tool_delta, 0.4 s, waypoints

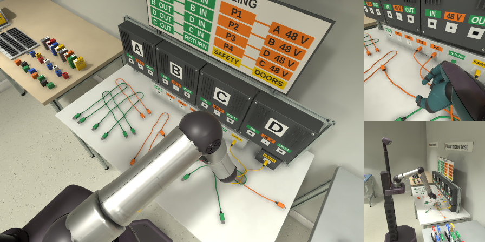R 93 885 434, -54 81 21, 34 -2 94, 16, tips 15 26 124, 15 69 126, 7 44 74, -10 41 66, -22 39 59. Base. Camera 1760, 2 83 56, 100 -3 0

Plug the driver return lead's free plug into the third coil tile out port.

R505477509537500451499t499500500i500499500m500500500r500500500l500500499 B500500500
